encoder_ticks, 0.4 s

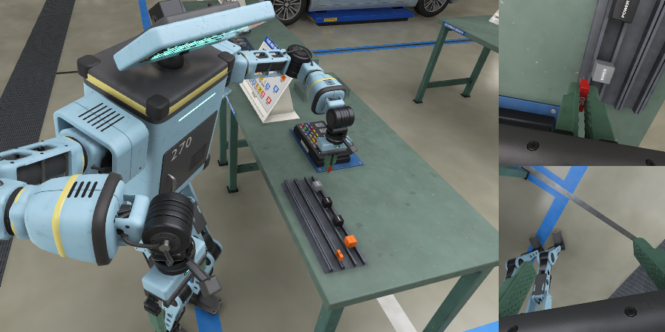R joints -2 114 20 114 112 -83 30, 372 -425 332, 0 0 -100, 0 -100 0, 110. L joints 92 64 -93 106 81 -78 -3, 433 356 119, 0 -1 -100, -72 -69 0, 8. Torso joints 491. Base. Camera 633 -694 952, -34 69 -64, 88 47 4
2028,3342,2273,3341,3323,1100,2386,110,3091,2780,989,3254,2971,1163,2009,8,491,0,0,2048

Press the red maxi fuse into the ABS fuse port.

2033,3341,2273,3342,3323,1097,2387,110,3102,2933,964,3265,2992,1195,1867,0,491,0,0,2048
